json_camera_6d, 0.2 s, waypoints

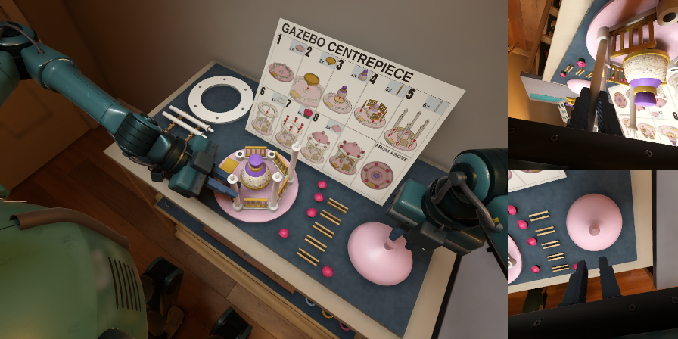R 256 117 478, 0 52 85, 82 48 -30, 17. L -45 40 583, 75 48 46, 26 -85 45, 13. Base. Camera 647, 0 -53 -85
{"right": {"position": [0.256, 0.117, 0.478], "rotation": [0.567, -0.704, 0.428, 0.824, 0.484, -0.296], "gripper": 0.017}, "left": {"position": [-0.045, 0.040, 0.583], "rotation": [-0.610, 0.215, 0.763, 0.265, -0.852, 0.452], "gripper": 0.013}, "base": [0.000, 0.000, 0.000]}

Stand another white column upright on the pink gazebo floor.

{"right": {"position": [0.256, 0.117, 0.478], "rotation": [0.567, -0.704, 0.428, 0.824, 0.484, -0.296], "gripper": 0.017}, "left": {"position": [-0.043, 0.038, 0.589], "rotation": [-0.619, 0.237, 0.749, 0.265, -0.834, 0.483], "gripper": 0.008}, "base": [0.000, 0.000, 0.000]}
